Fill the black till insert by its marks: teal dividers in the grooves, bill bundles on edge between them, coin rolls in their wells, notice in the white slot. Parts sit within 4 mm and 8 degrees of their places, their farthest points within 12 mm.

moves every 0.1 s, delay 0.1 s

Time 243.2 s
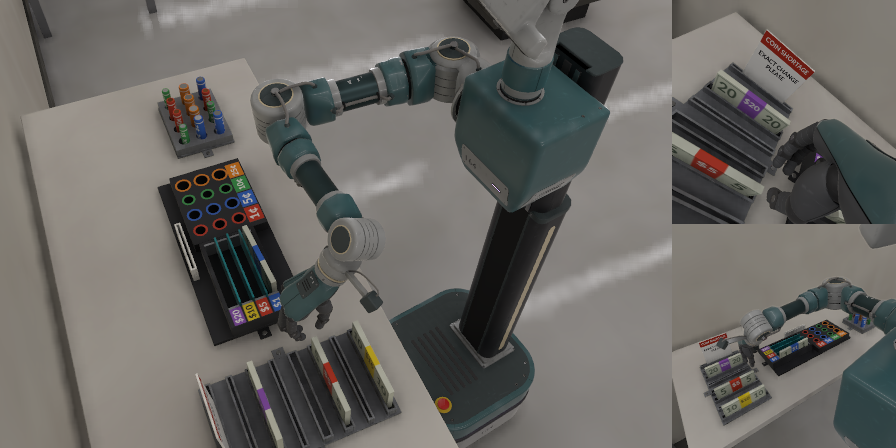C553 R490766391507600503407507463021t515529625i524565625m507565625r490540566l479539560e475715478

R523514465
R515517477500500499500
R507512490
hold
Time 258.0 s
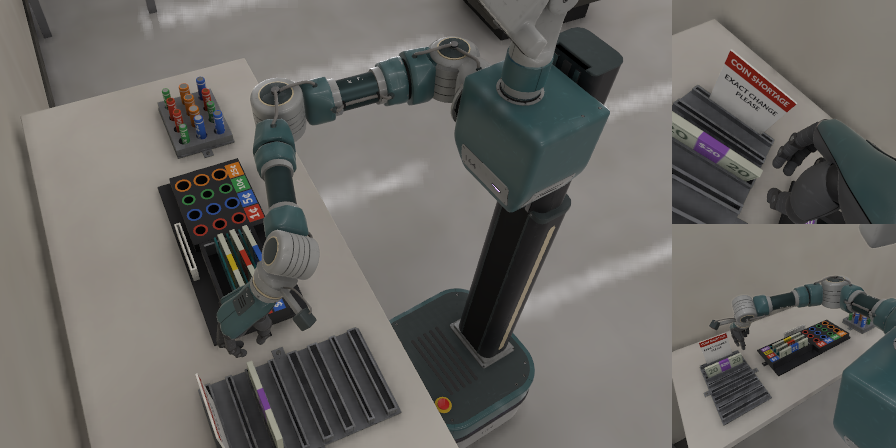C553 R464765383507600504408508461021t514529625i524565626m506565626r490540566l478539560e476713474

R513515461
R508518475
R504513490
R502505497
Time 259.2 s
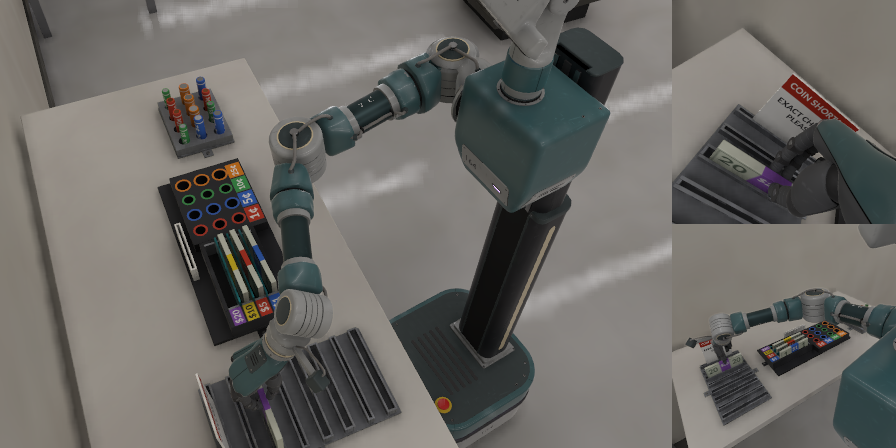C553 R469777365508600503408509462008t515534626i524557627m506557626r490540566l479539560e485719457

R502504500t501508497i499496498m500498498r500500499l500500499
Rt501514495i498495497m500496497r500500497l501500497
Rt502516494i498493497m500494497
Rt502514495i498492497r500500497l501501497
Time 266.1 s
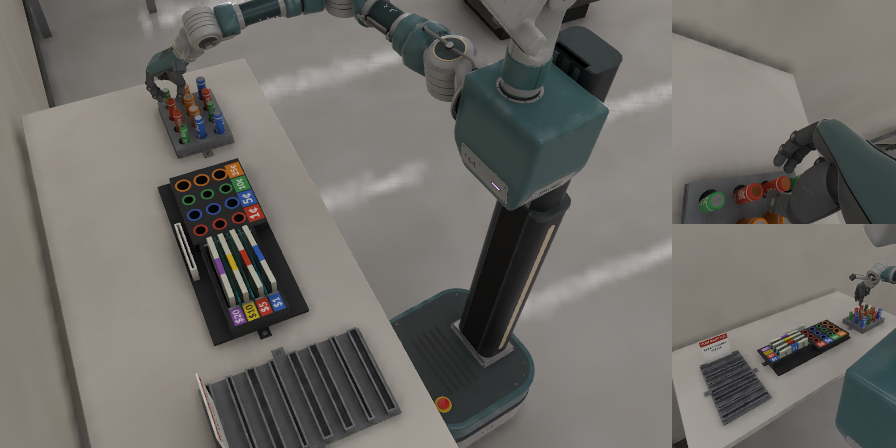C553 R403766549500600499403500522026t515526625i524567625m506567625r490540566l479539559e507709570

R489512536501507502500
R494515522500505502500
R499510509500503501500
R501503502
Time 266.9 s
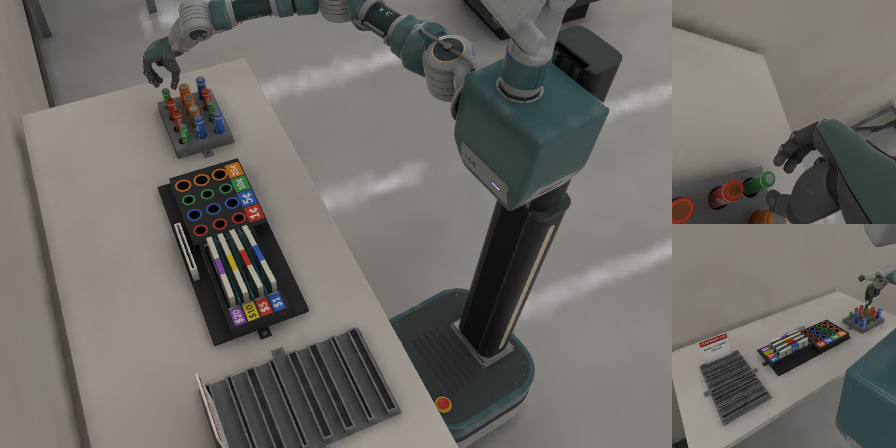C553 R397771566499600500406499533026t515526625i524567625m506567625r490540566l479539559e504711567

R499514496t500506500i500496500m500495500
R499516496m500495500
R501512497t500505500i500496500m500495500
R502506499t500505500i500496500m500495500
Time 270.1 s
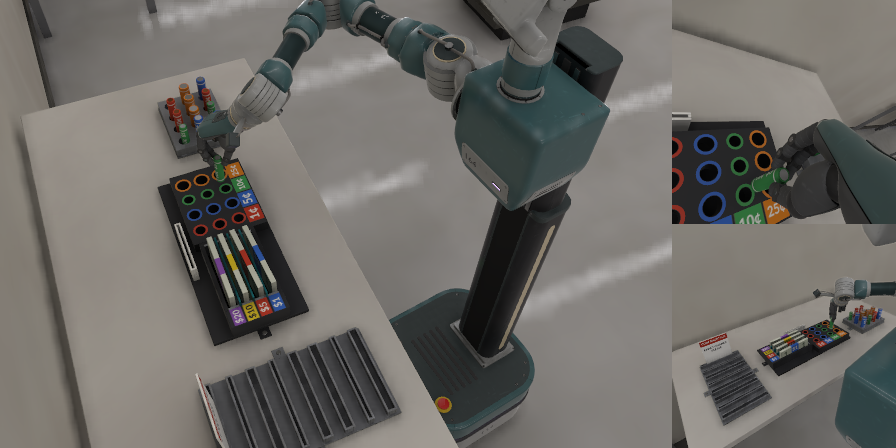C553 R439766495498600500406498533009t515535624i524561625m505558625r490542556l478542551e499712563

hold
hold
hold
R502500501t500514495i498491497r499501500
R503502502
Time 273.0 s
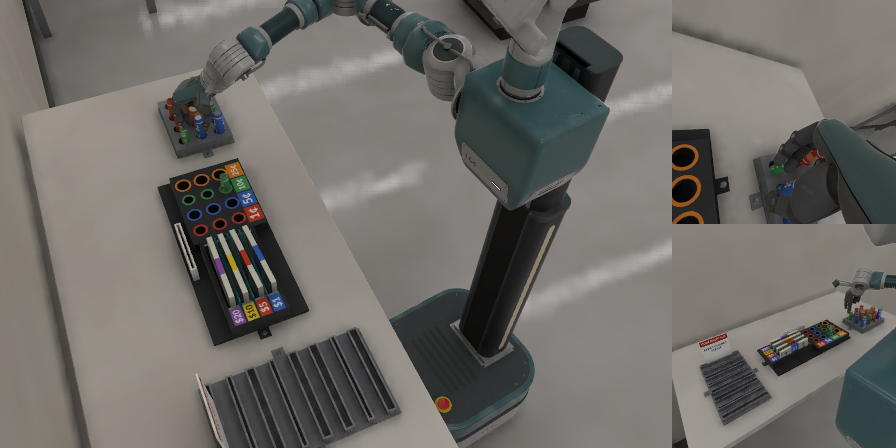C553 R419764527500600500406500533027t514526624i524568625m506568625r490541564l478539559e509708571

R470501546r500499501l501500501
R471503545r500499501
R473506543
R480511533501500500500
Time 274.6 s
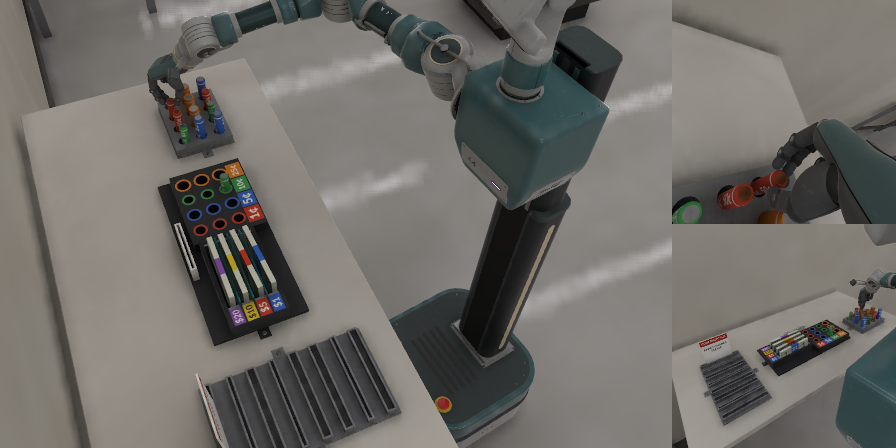C553 R401775554500600500405500533017t515531624i524563625m506563626r490540566l479539560e505711568

Rt500500499i500494500m500494500
R502500499t500504499i500498499m500498499
Rt501510497i499497498m500497498r500500498l500500498
Rt502517495i499496498m499496497r500500497
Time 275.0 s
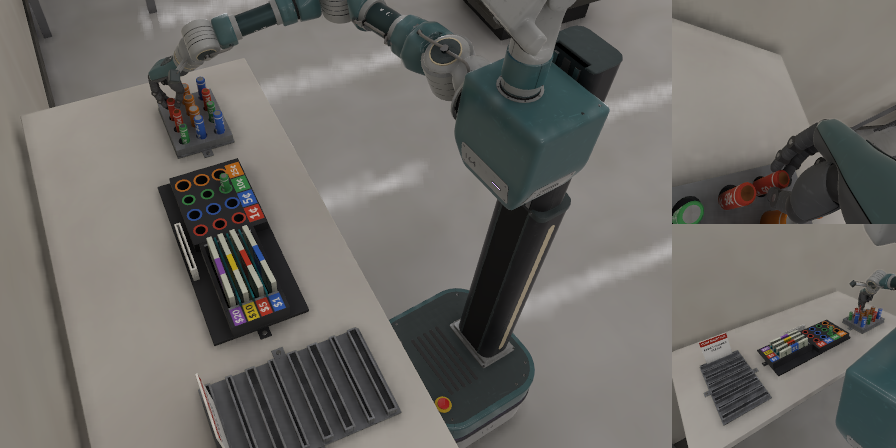C553 R401776554500600500406500533014t515530625i524559625m506559626r490540566l479539560e504711568

Ri499495498m499494497r500500497l500500497
R501495500i499493498r500500497
R502491500t501513496r500500497l501501498
R501480500r500500497l501501498
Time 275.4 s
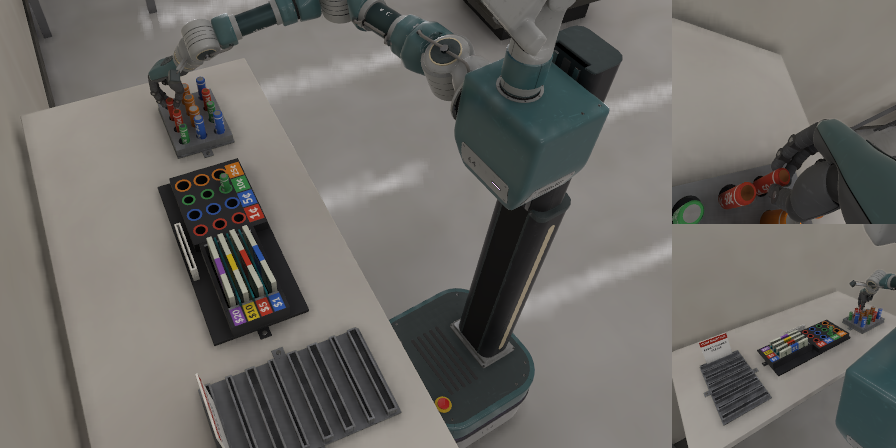C553 R401775554500600500406500533011t515533624i524560625m506559625r490540562l479540556e505711568

R502470499r500500497l501501498
R503457497r500500497l500500498
R505450493
R513455480r500501498l500500498
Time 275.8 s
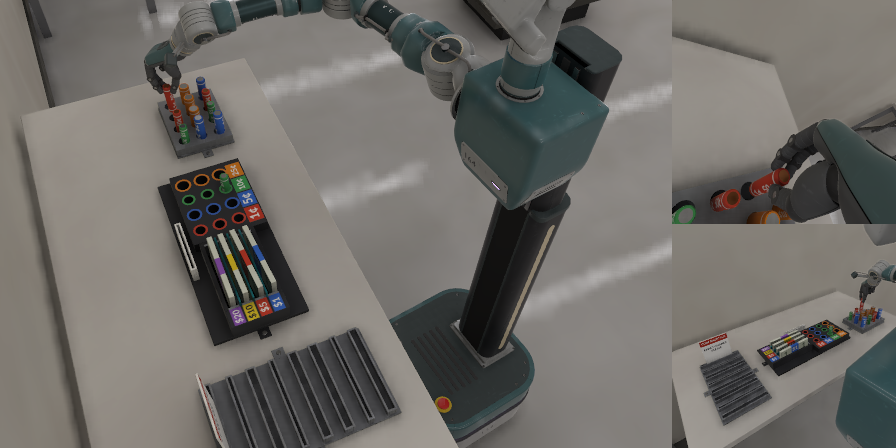C553 R402762553500600500405500533011t515533624i524560625m506559625r490540559l479540554e506710569

R521467466
R527483456
R529494452r499501499l500501499
R530501451
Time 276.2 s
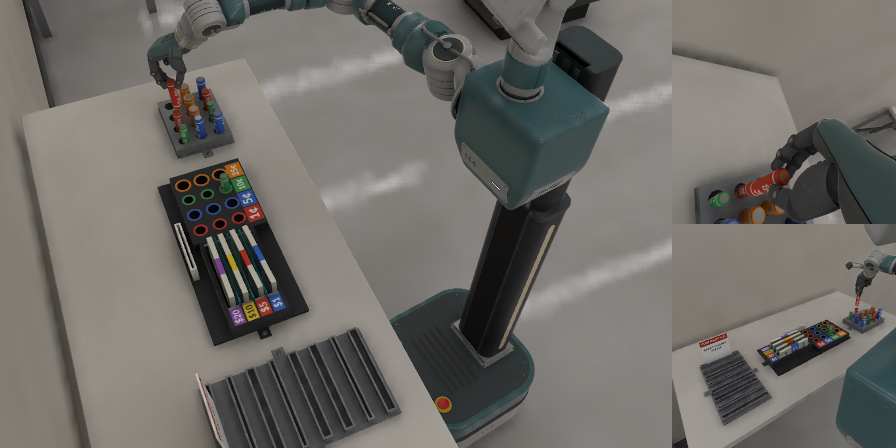C553 R410751539499600500405499533011t515533624i524560625m506559625r491541557l479540552e508708570

R531502451
R531501451r500501499l500501499
R531500451
R530501451
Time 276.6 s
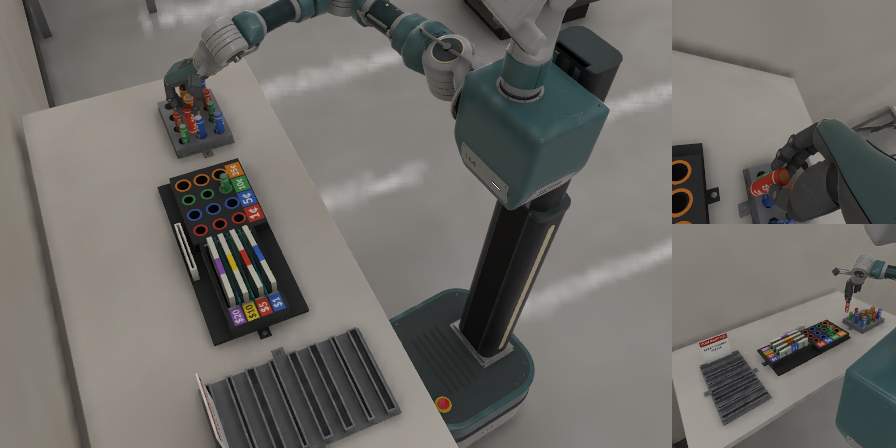C553 R422751519499600501406499533011t515533624i524560625m506559625r490542556l478542551e506708569

R530502451
R530504451e482506485
R531505451e480505481
R531506451
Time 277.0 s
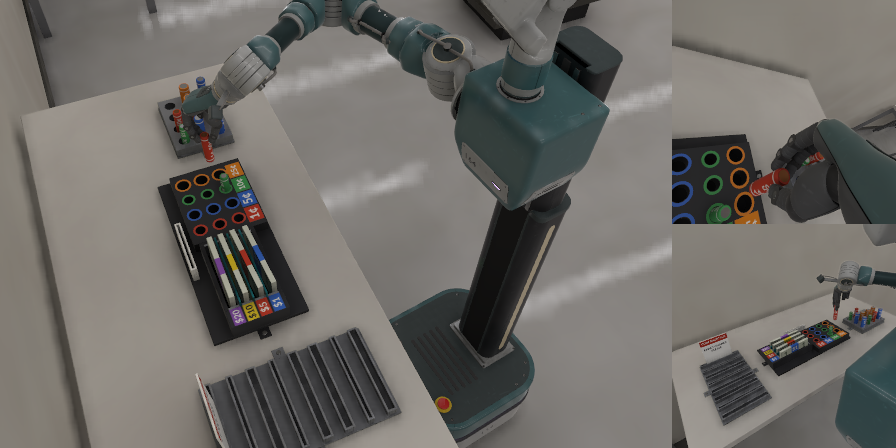C553 R433753499499600501406499533011t515533624i524560625m506559625r490542556l478542551e500711564

R530509452
R529515454
R527520458
R520524470t500513496i498492497r500501500
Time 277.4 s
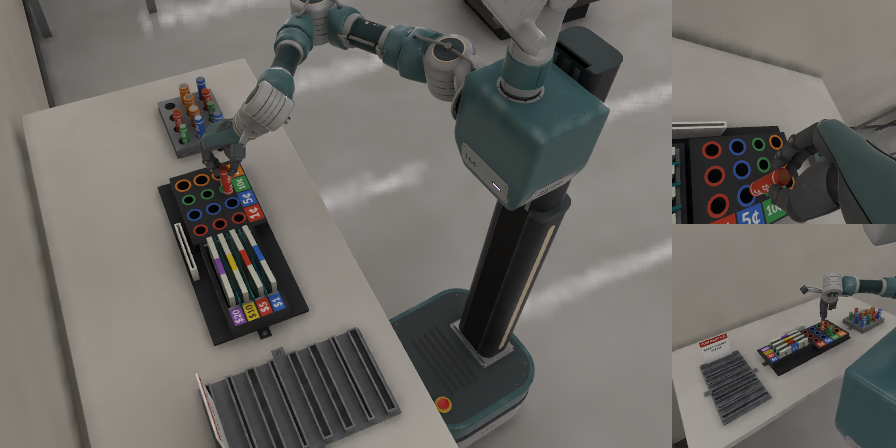C553 R445758479499600501406499533011t515533624i524560625m506559625r490542556l478542551e490715553

R511524484
R505516494
R502506499499500500500
hold
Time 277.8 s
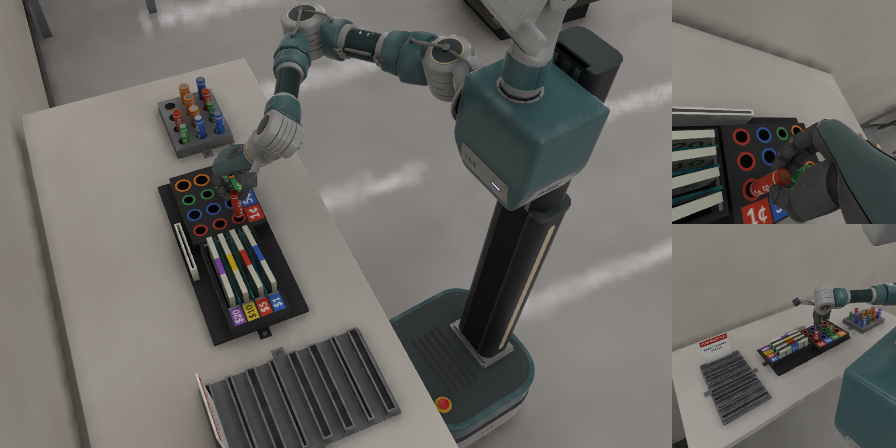C553 R448766473500600501406499533011t514533624i524560625m506559625r490543556l478542551e486720546

hold
R501502499
R501506499
R501514500
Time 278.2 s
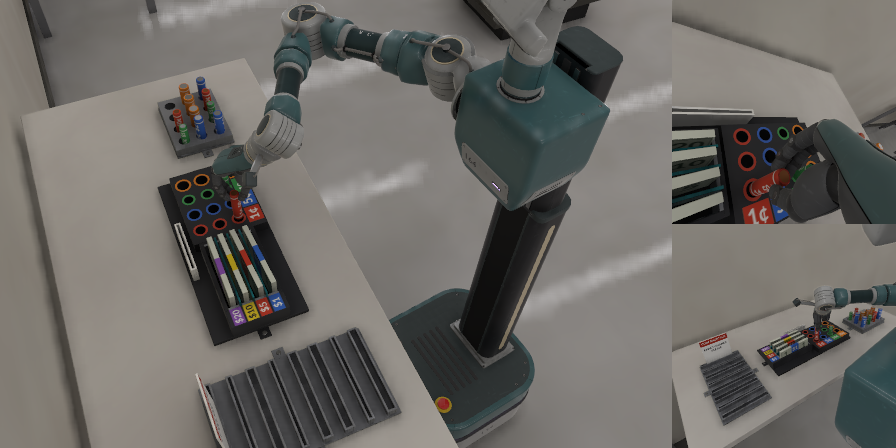C553 R448767473500600500406500533011t514533624i524560625m506559625r490543556l478542551e486720547

R501518500
R502516500
R502510499
R502505499
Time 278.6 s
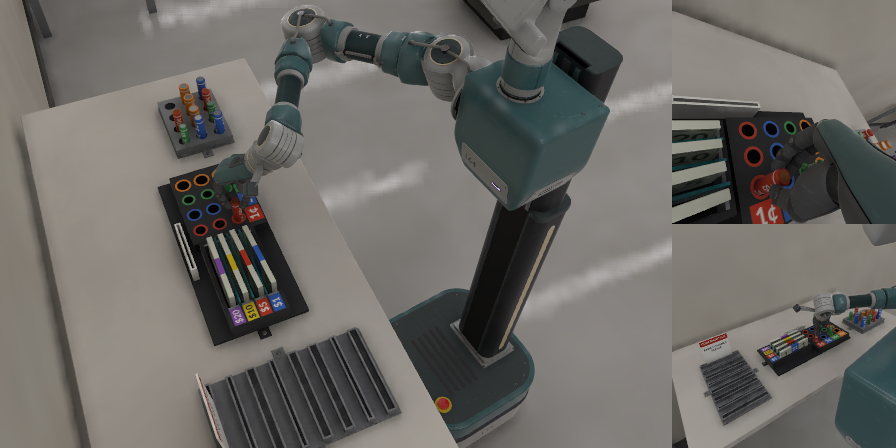C553 R448774473500600500406500533011t514533624i524560625m506559625r490543556l478542551e486723546

hold
hold
Rt501510497i499494498m500496498
R501500500t500503499i500498499m500498499
Rt500499500i500501500m500501500
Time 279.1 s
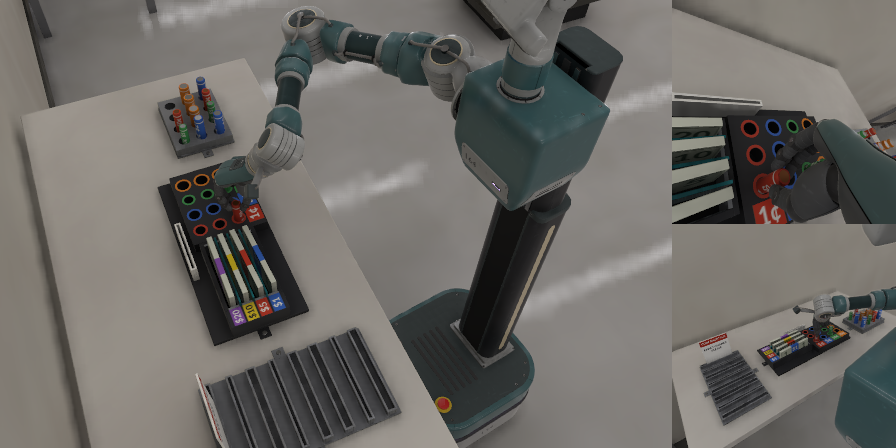C553 R448775473500600500406499533012t514533624i524560625m506559625r490543556l478542551e486723546

R502498500t500499500i500501500m500501500
R502488500t500499500i500502500m500502500
R500476503t500498500i500503500m500503500
R493470516t500494500i500506500m500507500r500499501l500499501
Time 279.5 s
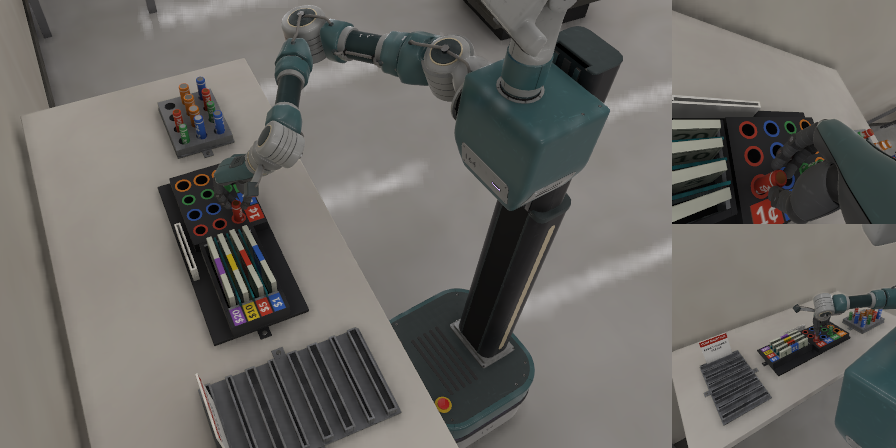C553 R448770473500600500406499533016t514531624i524562625m506562625r490543556l478542551e486721547

R486473532t501493500i500508500m500508500r500500503l500500503
R482481544r500499504l500499504
R480490549r500498507l501498506
R479496550m501502500
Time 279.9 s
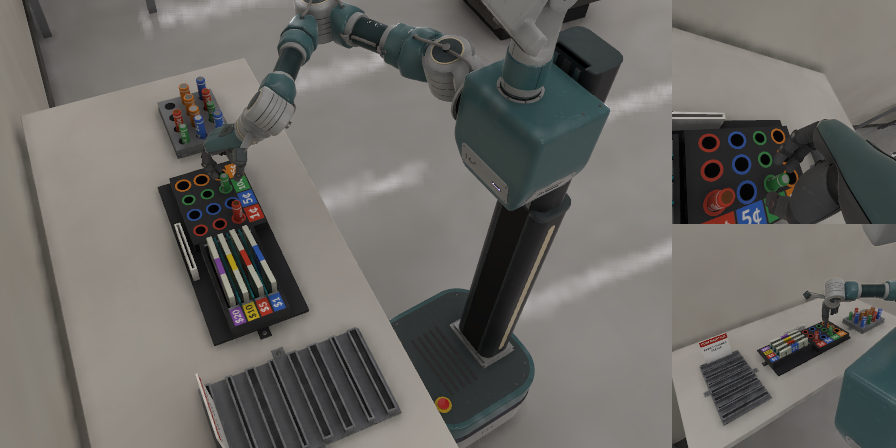C553 R442763487500600500406500533030t515524624i524570625m506569625r490542560l478541554e492716556

R479499549r500499505l500499502
R479499549r500500502l500500502
R479500550r500500502
R478499551
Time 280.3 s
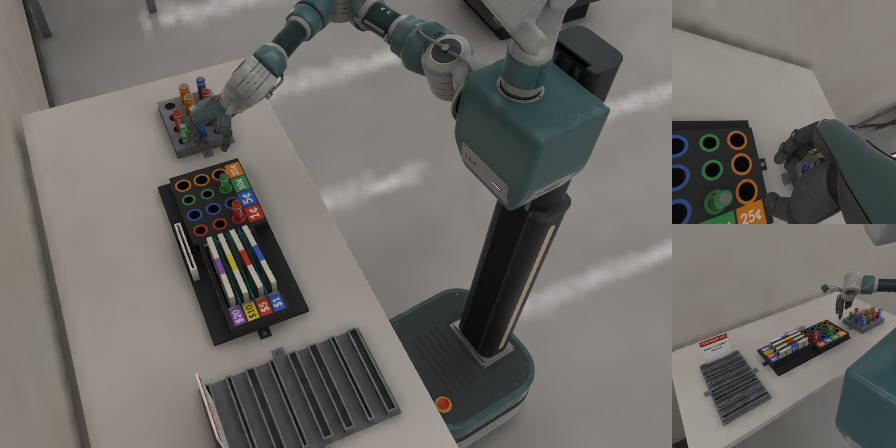C553 R432762510500600500406500533032t515524624i524570625m507571625r490540565l478540559e506709569

R479500550l501499501
R479500550
R479500550
R479501550
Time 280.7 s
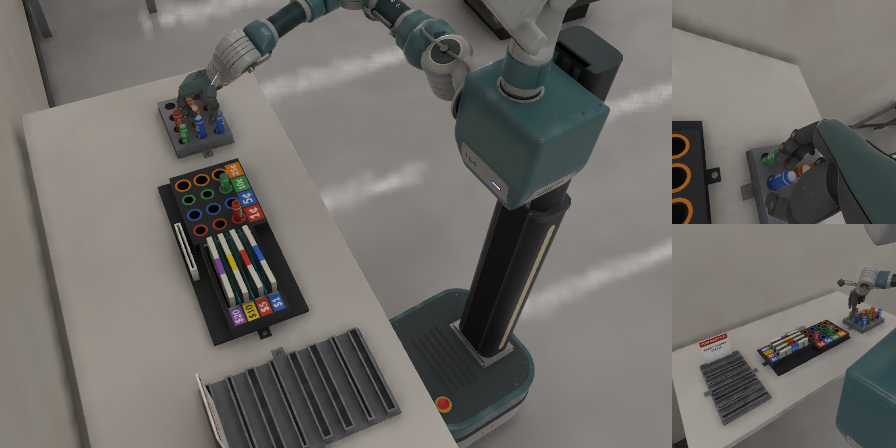C553 R424763529500600500405500533032t515524624i524570625m507571625r490540566l479539560e512706573

R479502550
R479502550
R479503550
R479506549
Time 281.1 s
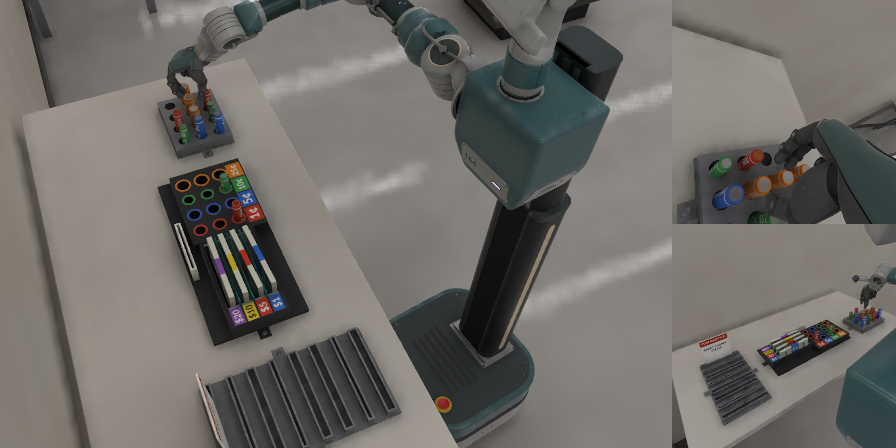C553 R415764550500600499405500533032t515524624i524570625m507571625r490540566l479539560e515705575

R481510546501501501500
R486515534
R492517521
R497511509
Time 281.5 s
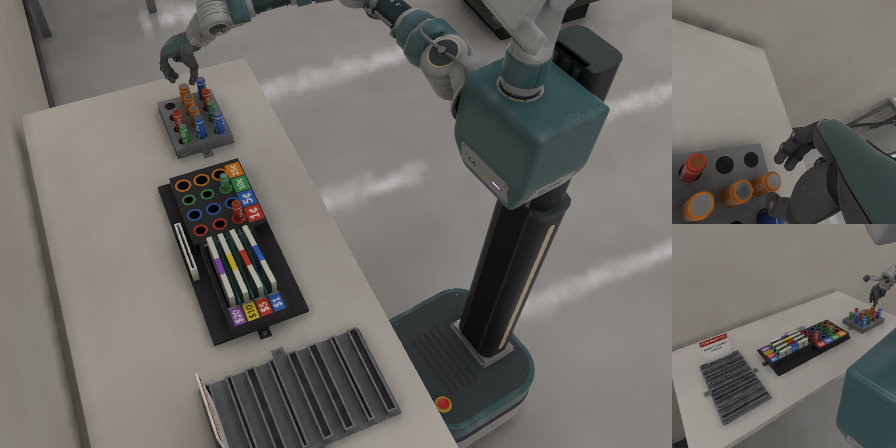C553 R407770567500600500406500533032t515524624i524570625m507571625r490540566l479539560e512706573

hold
hold
hold
R502507498t500502500i500498500m500497500
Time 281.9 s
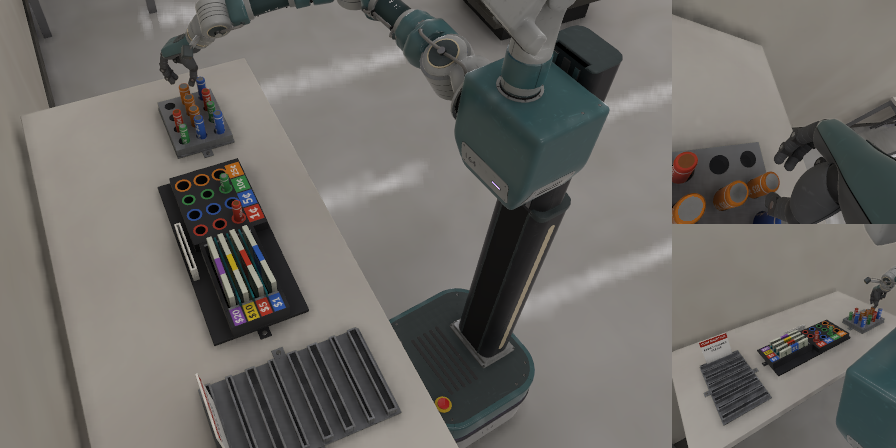C553 R407771568499600500406500533032t515524624i524570625m507571625r490540566l479539560e512707573

R502514498t500504500i500496500m500495500
R502515499
R502510499t500503500i500496500m500495500
R502505499t500503500i500496500m500495500
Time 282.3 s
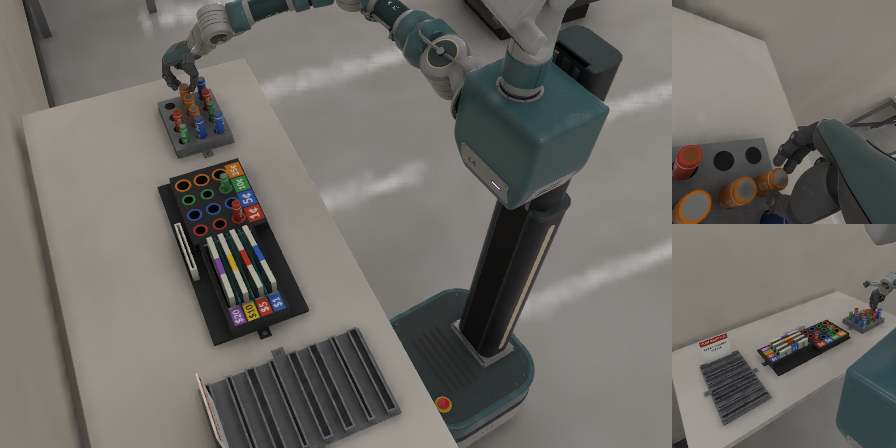C553 R407776568499600500406499533024t515527624i524567625m507566625r490540566l479539560e511707573

Rt500503500i500496500m500495500
Rt500503500i500496500m500501500
Rt500501500i499500500m500499500
Rt500506498i499498499m499496498r500500499l500500499
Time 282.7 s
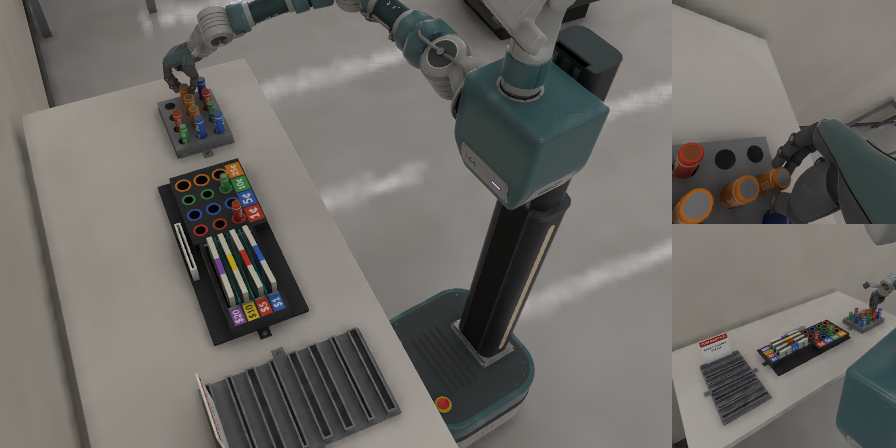C553 R407777568499600500406499534020t515529624i524563626m507564626r490540566l479539560e511708573

Rt501509498i499496499m499493498r500500497l500500497
R502496499i499495499l501500497
R502491500t500509498r500500497
R501481500t500510498i499495499r500500497l501501497
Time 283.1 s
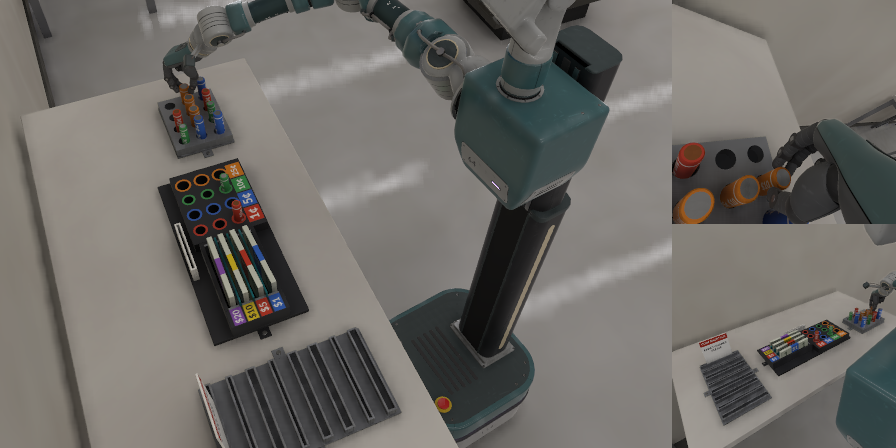C553 R407777568500600500406500533018t515529624i524563625m506562625r490540564l479539557e511707573

R501470499t500511497i499494498m500494498
R503457496t501513496m500493497r500500497l500500498
R505450491t501514496i499493498r500500497l500500498
R511455479l500500498
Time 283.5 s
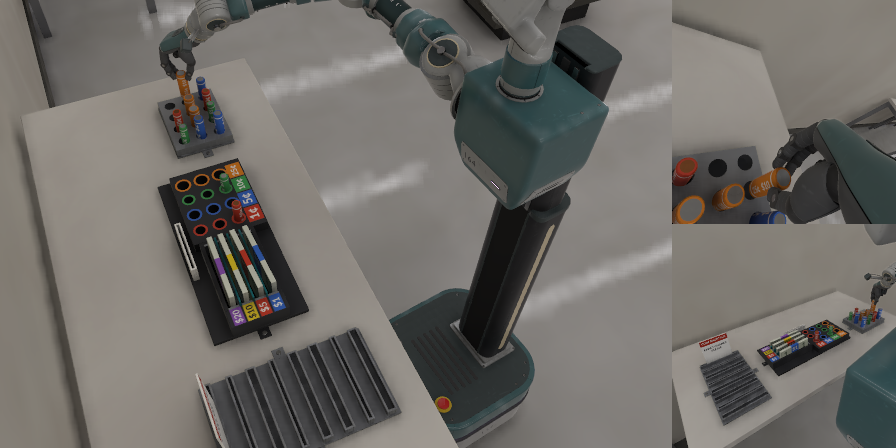C553 R408761567499600500406499533017t515530624i523563625m506562625r491540560l479539554e514705574

R516467465r499501497l500501498
R521483455
R523494450
R524502449r500501499l500501499
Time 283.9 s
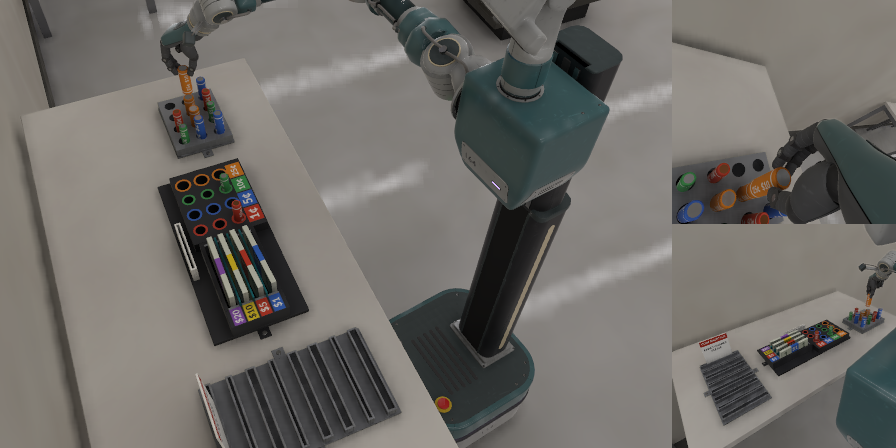C553 R414752553499600500406499533017t515530624i524563625m506562625r490541557l479540552e516704575

R524504449
R524506449
R524507449499500499500r500502499l500501500
R524508450
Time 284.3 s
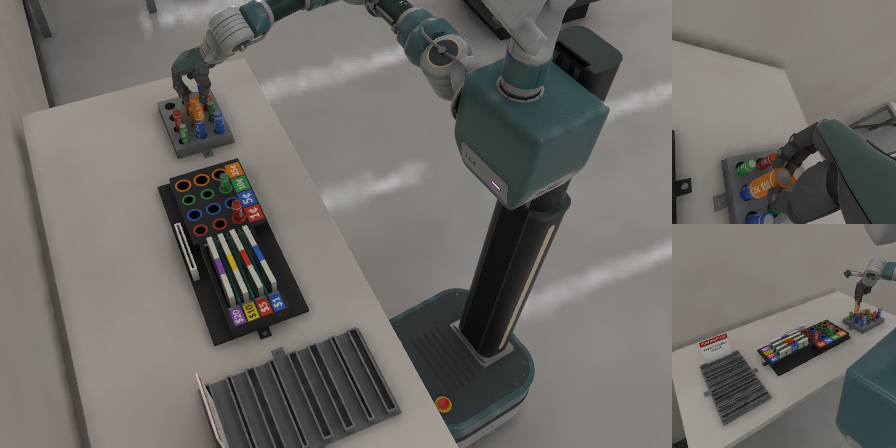C553 R424755529499600500406499534017t515530624i524563625m506562625r490542556l478541551e513705574

R524510450
R523514451
R522518455
R516522468
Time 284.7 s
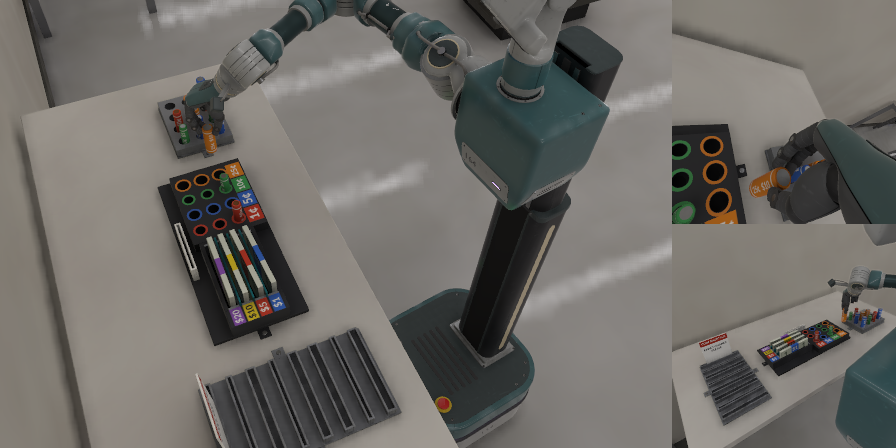C553 R432760511500600500406500534017t515530624i524563625m506562625r490543556l478542551e508709570

R510522482
R505515493
hold
hold
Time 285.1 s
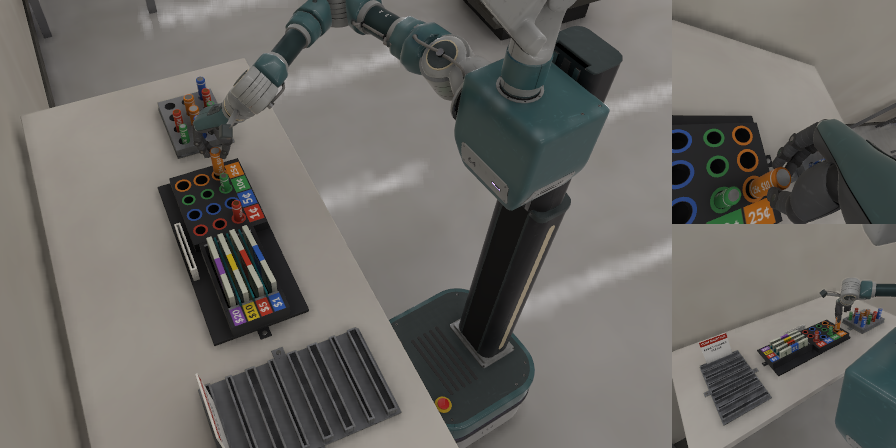C553 R435768504500600500406500534017t515530624i524563625m506562625r490543556l478542551e503713567

Rt500513496
hold
R501501499
R501505499
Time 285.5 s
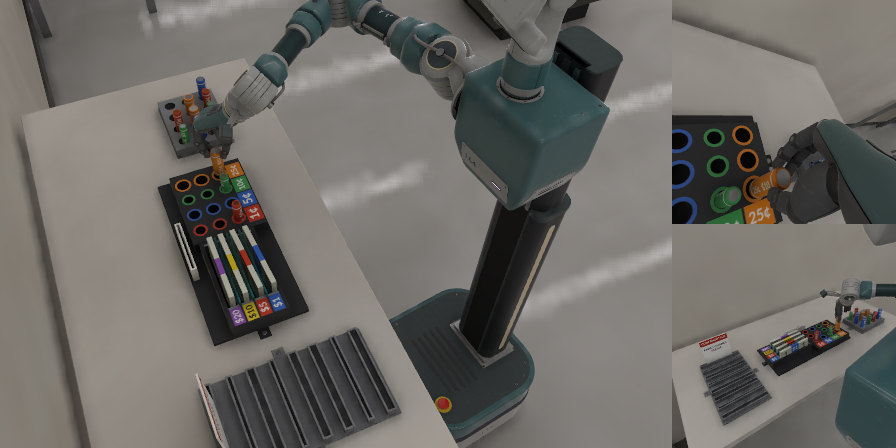C553 R435768504500600500406500534017t515530624i523562625m506562625r490543556l478542551e503713567

R501512499
R501517500
R502516500
R502510499
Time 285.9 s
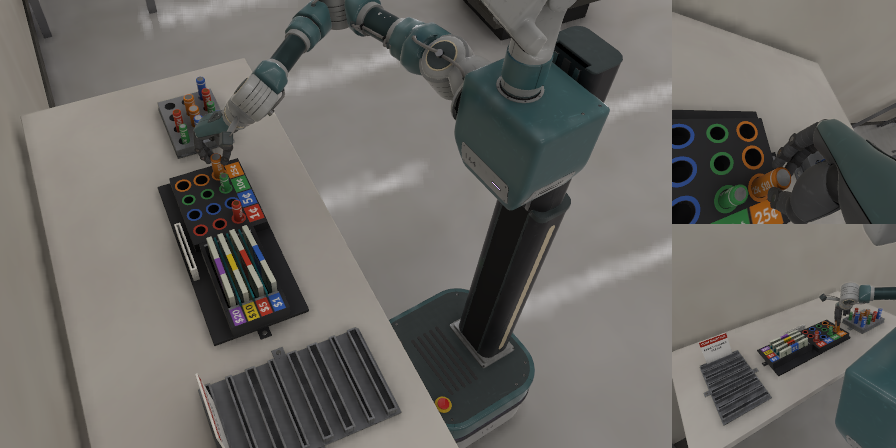C553 R434774504500600500406500534017t515530624i523562625m506562625r490543556l478542551e503714566

R502503499
hold
hold
R501499500
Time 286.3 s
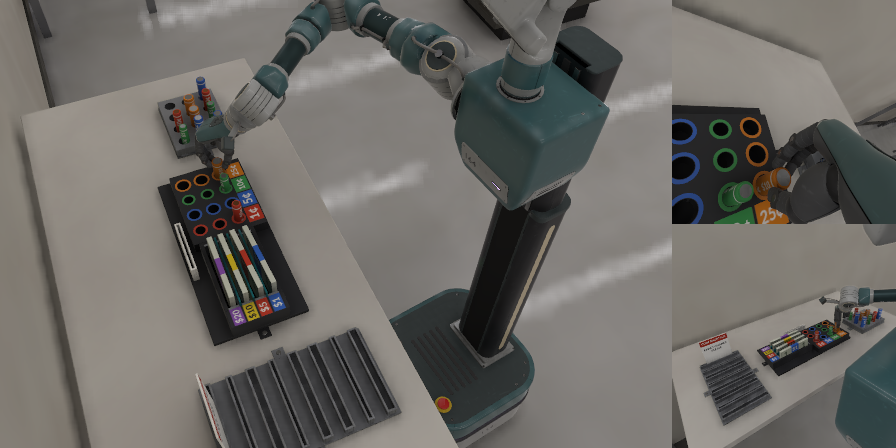C553 R435776504500600500406500534017t515530624i523562625m506562625r490543556l478542551e502715566

Rt500510497i499495498m500495498
R501500499t500503499i500498499m500498499
Rt500499500i500501500m500501500
Rt500499500i500502500
R502498500t500499500i500502500m500502500
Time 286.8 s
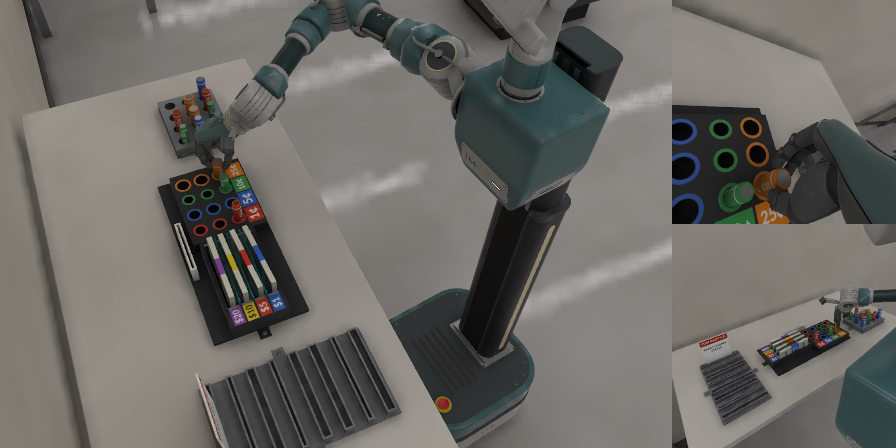C553 R435776504500600500406500534020t514528624i524563625m506563626r490543556l478542551e502715566

R501488500t500498500i500503500m500503500
R500476503t500495500i500506500m500507500r500499501l500499501
R494470517t501495500r500499502l500500503
R487473532t501497500r500498506l500499504
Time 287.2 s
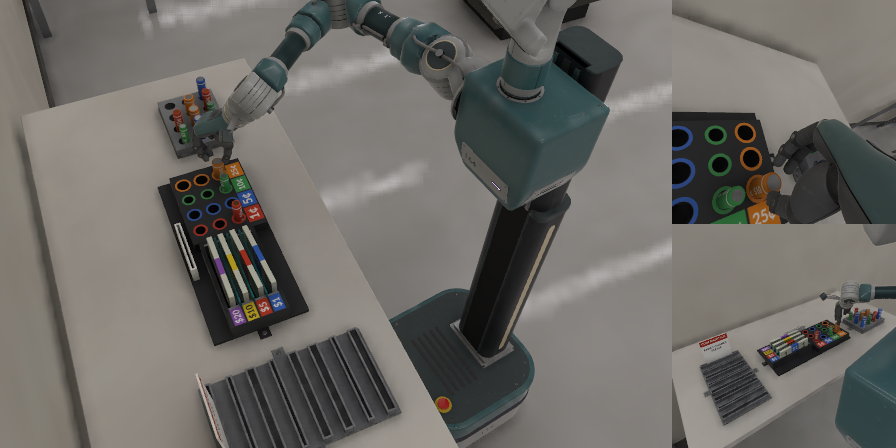C553 R434768507500600500406500534031t514523624i524569625m506569626r490542557l478541552e504713568

R481481544r500499504l501497504
R480490549t500501500l501498505
R479497551r500498503l501499503
R479500550r500498503
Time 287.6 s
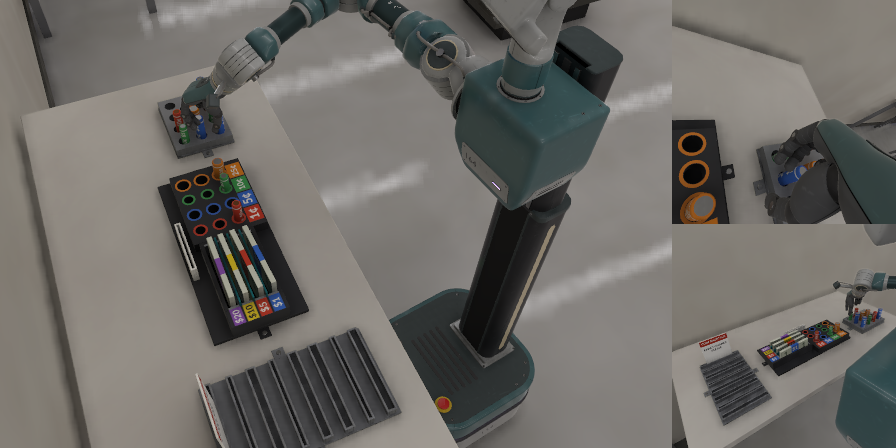C553 R426764524500600500406500534032t515523624i524570625m506571626r490541561l479539557e510707572

R479502550r500499503l500500502e510495507
R479503550e507498505
R479505550r500501501e504500503
R480508547r500501501
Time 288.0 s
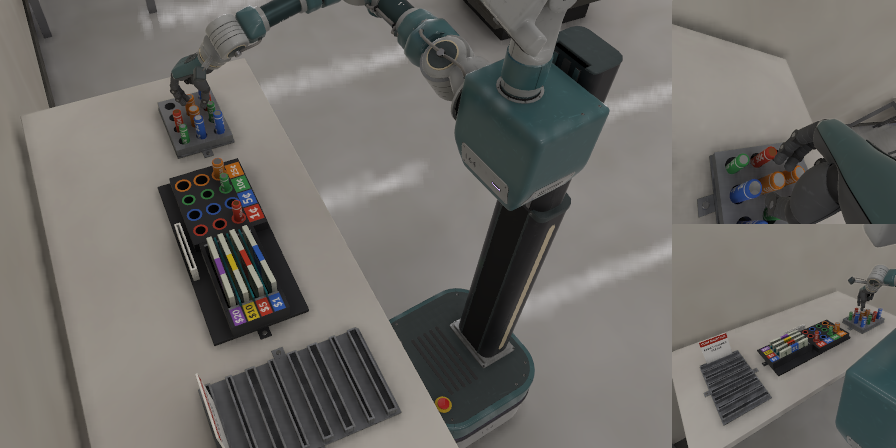C553 R417765545500600499406500534032t515523624i524570625m506571626r490539565l478539559e514705575

R486514535r500501501
R492516522
R497511509
R500503503
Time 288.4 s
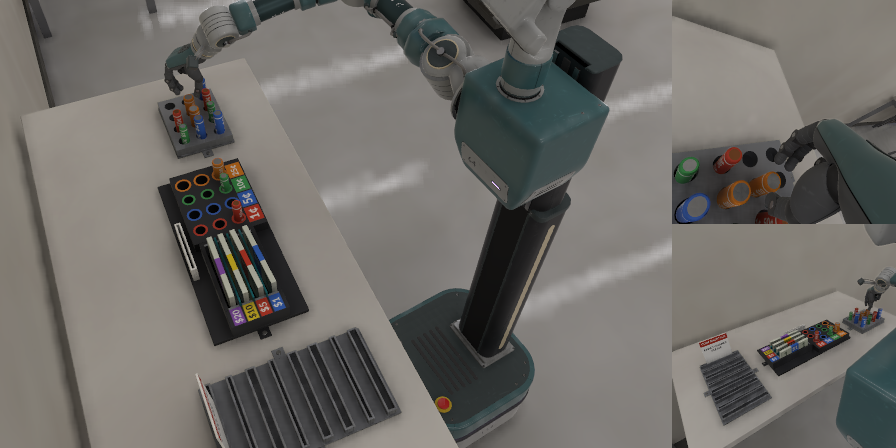C553 R411771558500600499406501534032t515523624i524570625m506571626r490540566l478539560e514705574

hold
R502499499
R502501499t500502500i500498500m500497500
R502507499t500505500i500496500m500494500
R502513499i500496500
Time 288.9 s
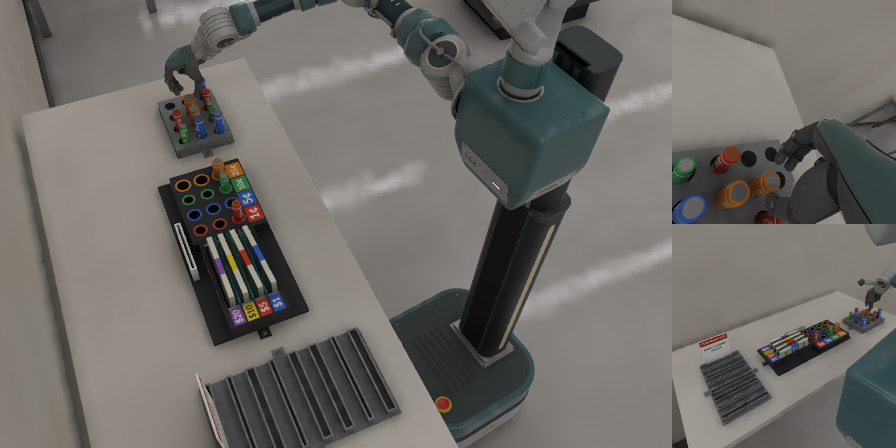C553 R412771558500600499406500534031t515524624i524570625m506570626r490540566l478539560e514705574

R502514499t500504500i500496500m500494499
R501511499t500504500i500496500m500494499
R501506499t500504500i500496500m500499500
Rt500499500i500496500
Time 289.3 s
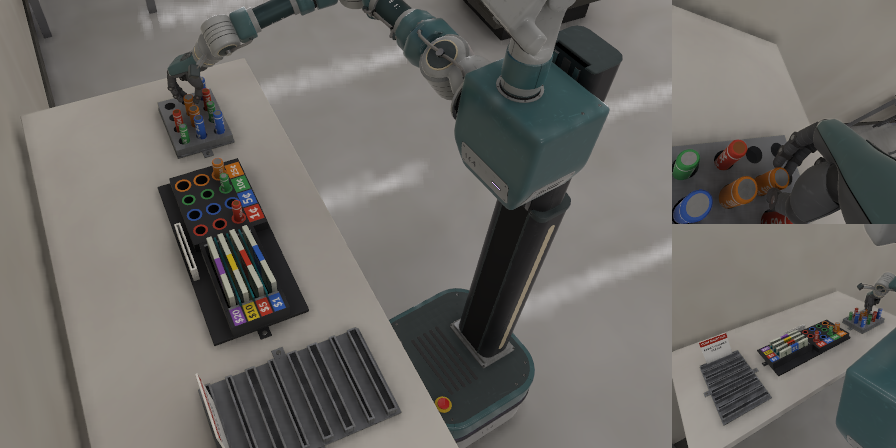C553 R411777558500600500406500534020t515529624i524565625m506563625r490540566l478539560e513706574

Rt500503499i500499499m500498499
Rt501508498i499498499m500495498r500500499l500500498
Rt501512497i499497499m500494498r500500497l501500497
Rt501511497
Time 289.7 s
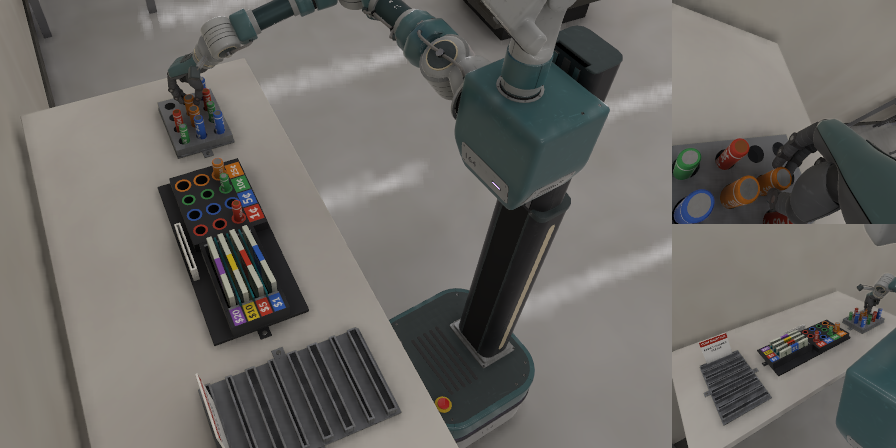C553 R411777558500600500406500534019t515529624i523563625m506563625r490540565l478539559e512706574

R502496500i500496499r500500497l501501497
R502491500t501509498r500500497
R501480500l500500498
R501469498t501510497i499495498m500494497r500500497l500500498
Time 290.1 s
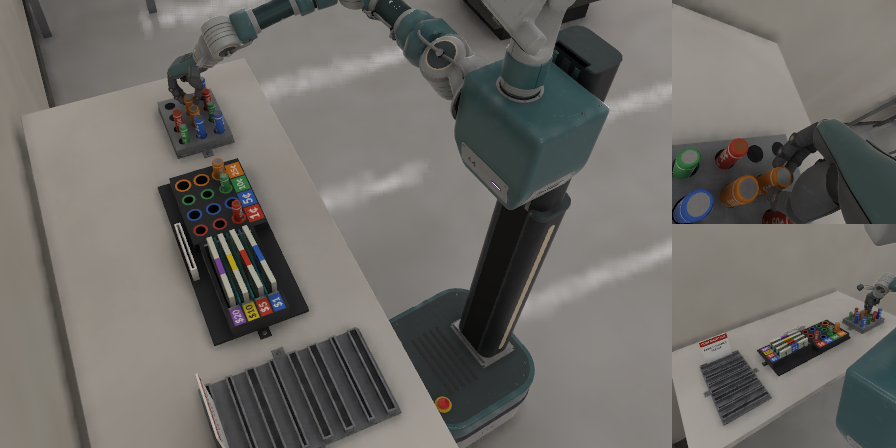C553 R412776558500600500406500534018t515530624i524563625m506563625r490540562l479540556e513706574

R502457495t501512496i499494498m500493497l500500498
R504450490t501514496r500501497l500501498
R507455476l500501498
R511468461r499501498
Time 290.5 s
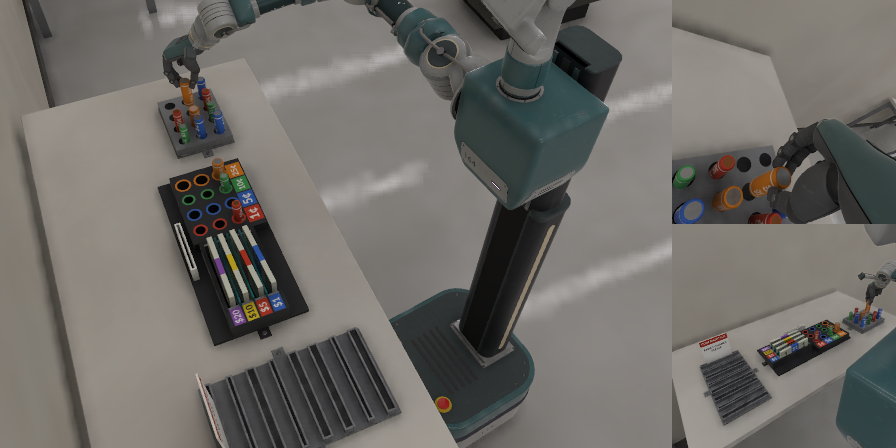C553 R412761556500600500406500534017t516530624i524563625m506562625r491541559l479540553e515704575

R513485450l500501499
R514497446
R515504445r500501499l500501499
R515507445
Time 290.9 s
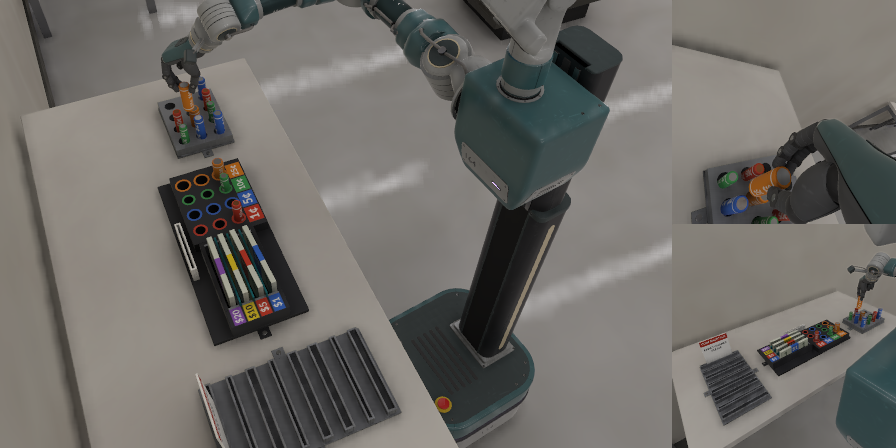C553 R416753538500600500406500534017t516530624i524563625m506562625r490541557l478542552e512706573

R515508445
R514511446
R514515448e478512482
R514520452e479512480
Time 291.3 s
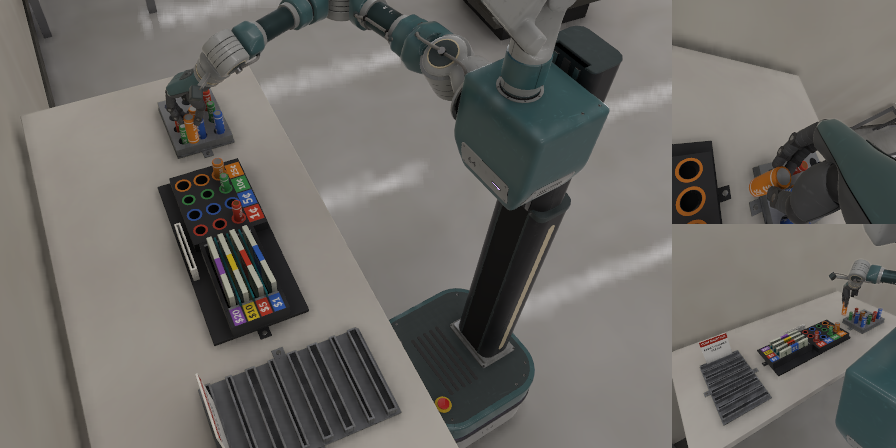C553 R422758513500600500406500534017t516530624i524563625m506562625r490542556l478542551e501713565

R510521465
R507524480500499499500
R503515493
R502505498
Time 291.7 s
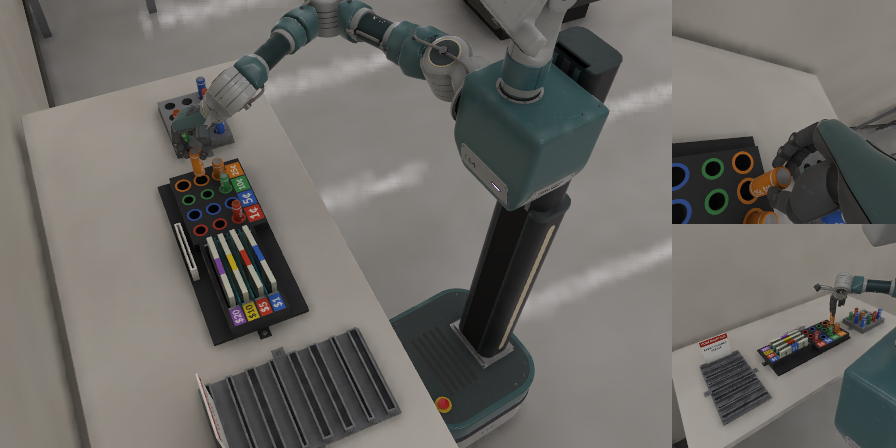C553 R425766500500600500406500533017t516530624i524563625m506562625r490542556l478542551e497716561

hold
hold
hold
R501501500
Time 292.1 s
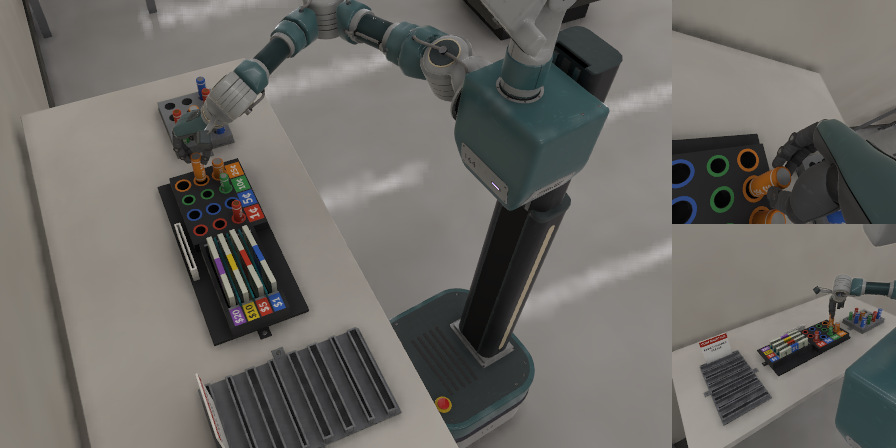C553 R425768500501600500406501533017t516530624i524563625m506562625r490542556l478542551e497717561

R502506500
R502513500
R502518500
R502516500
